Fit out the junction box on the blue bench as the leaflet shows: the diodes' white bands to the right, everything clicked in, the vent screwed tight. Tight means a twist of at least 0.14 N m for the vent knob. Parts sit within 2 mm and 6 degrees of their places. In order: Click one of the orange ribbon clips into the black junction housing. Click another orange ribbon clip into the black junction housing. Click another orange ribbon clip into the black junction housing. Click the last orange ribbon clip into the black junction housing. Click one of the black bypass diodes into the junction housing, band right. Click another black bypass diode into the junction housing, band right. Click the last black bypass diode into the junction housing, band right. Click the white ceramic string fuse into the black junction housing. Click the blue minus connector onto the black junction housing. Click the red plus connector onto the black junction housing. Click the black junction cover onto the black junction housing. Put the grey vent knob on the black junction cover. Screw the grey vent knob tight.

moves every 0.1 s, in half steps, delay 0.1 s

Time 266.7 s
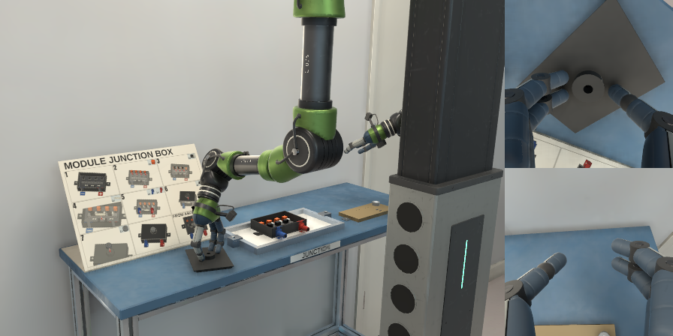C514 R594595701448558563578500563049t500466645i512533647m488533647e623557592 L472638570501600503452503413043t500530645i512470647m488470647e535557522

Lt500495500i500506500m500505500
L502502498t500494500i500506500m500505500
Lt500494500i500506500m500505500
Lt500494500i500501500m500505500
Lt500494499i500500499m500500499
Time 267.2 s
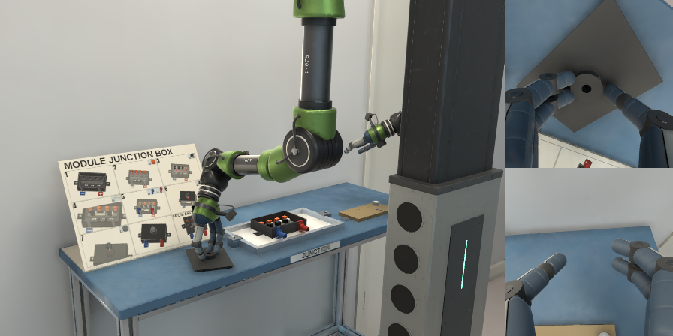C514 R594595701448558563578500563049t500466645i512533647m488533647e623557592 L472638570501600503451503413031t500525646i512477647m488477647e535557522

Lt500496499
Lt500494498i500507498m500505498
Lt500491497i500512497m500511498
L500498498t500487496i500514497m500513497
L501494496
L501488496
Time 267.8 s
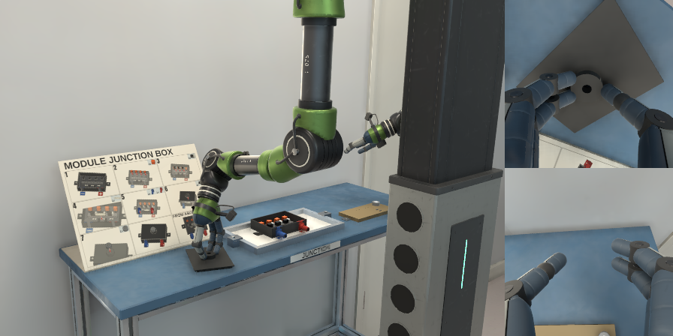C514 R594595701448558563578500563049t500466645i512533647m488533647e623557592 L472638570502600503451503413026t500522645i512478647m488479646e535557522

L500480498
L500472498
L500466498
L500472498
hold
